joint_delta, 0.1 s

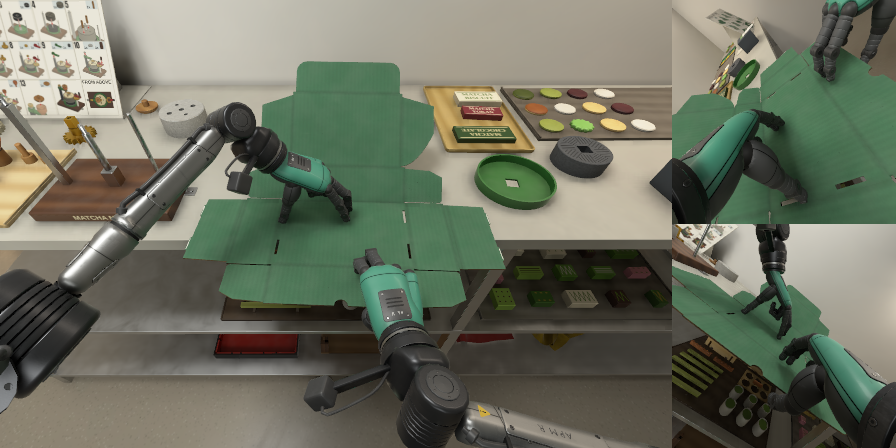R joints 23 44 -70 135 -36 -73 77, 391 -48 857, 53 7 -84, 84 11 54, 55, tips 15 12 124, 23 82 126, 6 82 125, -10 40 67, -21 39 60. L joints 55 21 -42 75 74 -79 -54, 547 40 865, 3 -4 -100, -7 100 -4, 96, tips 15 13 123, 24 -106 124, 7 -105 126, -10 -40 66, -21 -39 60. Torso joints 252. Base. Head 0 41. Camera 128 1 1304, 67 0 -74, 0 -100 0

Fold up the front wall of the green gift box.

R521496525510553493471501t500500500m500500500r500500500l500499499 L501489484471487501494500t501495502i500500500m499495501r501500500l500500500 T499 B500500500
